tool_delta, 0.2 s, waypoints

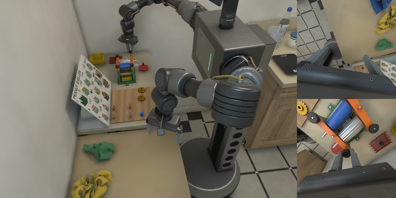R -177 891 1404, 0 100 0, -91 0 42, 24. L 22 745 545, -1 100 0, -92 -1 40, 110. Base. Camera 1059, -4 70 71, 100 6 0

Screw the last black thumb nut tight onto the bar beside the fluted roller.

R496503502500500500476 L500500500 B500500500
